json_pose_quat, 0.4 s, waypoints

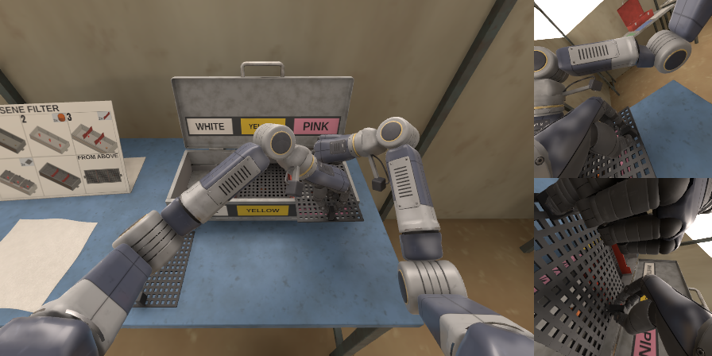R 646 -158 147, 59 6 -81, -3 100 5, 6, tips 16 36 124, 26 57 126, 4 58 125, -10 43 56, -22 41 51. L 472 -159 152, -5 -16 -99, -2 99 -15, 0, tips 16 -35 124, 17 -56 125, 7 -45 62, -10 -42 56, -22 -42 51. Base. Head 0 45. Camera 116 -1 617, 70 0 -71, 0 -100 0
{"right": {"position": [0.646, -0.158, 0.147], "rotation": [0.309, -0.006, 0.951, 0.028], "gripper": 0.006, "thumb": [0.016, 0.036, 0.124], "index": [0.026, 0.057, 0.126], "middle": [0.004, 0.058, 0.125], "ring": [-0.010, 0.043, 0.056], "little": [-0.022, 0.041, 0.051]}, "left": {"position": [0.472, -0.159, 0.152], "rotation": [0.027, 0.008, -0.997, 0.078], "gripper": 0.000, "thumb": [0.016, -0.035, 0.124], "index": [0.017, -0.056, 0.125], "middle": [0.007, -0.045, 0.062], "ring": [-0.010, -0.042, 0.056], "little": [-0.022, -0.042, 0.051]}, "base": [0.000, 0.000, 0.000], "head": [-0.002, 0.786]}

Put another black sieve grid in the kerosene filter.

{"right": {"position": [0.707, -0.166, 0.146], "rotation": [0.310, -0.009, 0.950, 0.028], "gripper": 0.000, "thumb": [0.019, 0.068, 0.109], "index": [0.020, 0.041, 0.119], "middle": [0.005, 0.044, 0.118], "little": [-0.021, 0.041, 0.051]}, "left": {"position": [0.531, -0.167, 0.150], "rotation": [0.024, 0.012, -0.996, 0.080], "thumb": [0.019, -0.062, 0.112], "index": [0.021, -0.031, 0.113], "ring": [-0.010, -0.041, 0.057], "little": [-0.021, -0.042, 0.051]}, "base": [0.000, 0.000, -0.001]}
